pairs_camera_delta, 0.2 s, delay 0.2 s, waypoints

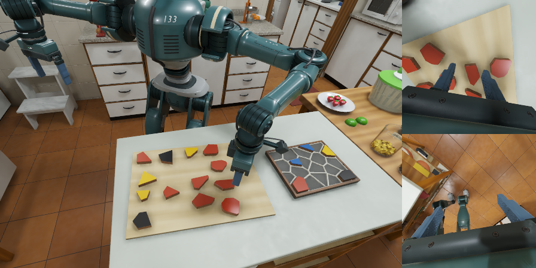R -511 -198 691, -5 72 69, -93 -29 24, 110. L 113 117 594, -4 71 70, -36 64 -68, 54. Base. Camera 1441, 5 -72 -69

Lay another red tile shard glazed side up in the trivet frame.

R: position x=+0 y=+0 z=+0 | L: position x=-96 y=+42 z=-36 rotation rx=-0.3 ry=-0.2 rz=+0.0 | base forward=+0 left=+0 turn_left=+0.0
